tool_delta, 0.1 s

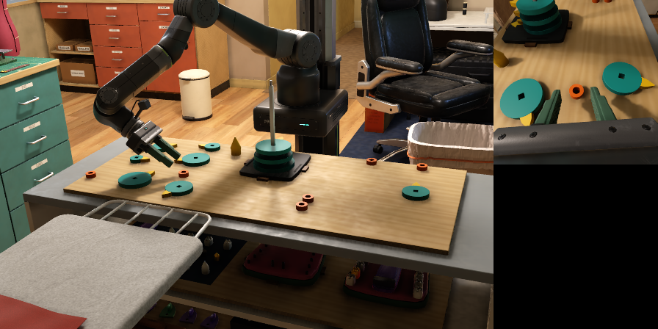R -235 601 1514, 76 62 -22, -27 0 -96, 44. Base. Camera 662, -2 38 92, 100 5 0

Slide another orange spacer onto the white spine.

R499500503500500500500 B500500500
